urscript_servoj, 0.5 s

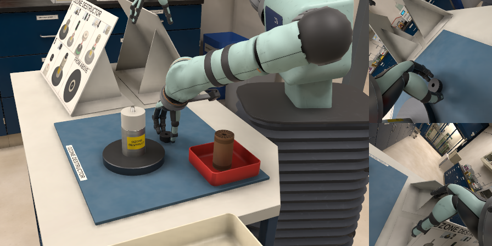R joints 132 41 -87 104 -122 96 -116, 469 31 1113, 0 0 -100, 100 0 0, 81, tips 13 -10 103, 18 89 104, 3 90 105. L joints 86 96 -95 120 -74 36 133, 431 274 890, 0 0 -100, -46 89 0, 42, tips 13 -12 105, 18 -67 106, 4 -65 105. Torso joints 207. Base. Camera 456 1152 1341, -7 -90 -43, -100 6 3
servoj([2.3060, 0.7205, -1.5233, 1.8204, -2.1317, 1.6758, -2.0332]) # right
rq_move(0) # right
set_thumb([0.013, -0.010, 0.103]) # right
set_index([0.018, 0.089, 0.104]) # right
set_middle([0.003, 0.090, 0.105]) # right
servoj([1.4961, 1.6694, -1.6601, 2.0986, -1.2853, 0.6211, 2.3131]) # left
rq_move(122) # left
set_thumb([0.013, -0.012, 0.105]) # left
set_index([0.018, -0.067, 0.106]) # left
set_middle([0.004, -0.065, 0.105]) # left
set_torso([0.207])
set_base([0.000, 0.000, 0.0000])

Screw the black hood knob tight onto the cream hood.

servoj([1.4901, 1.6652, -1.6615, 2.0949, -1.2854, 0.6147, 2.3119]) # left
rq_move(208) # left
set_thumb([0.013, -0.019, 0.105]) # left
set_index([0.018, -0.057, 0.106]) # left
set_middle([0.004, -0.055, 0.105]) # left
set_base([0.000, 0.000, -0.0002])
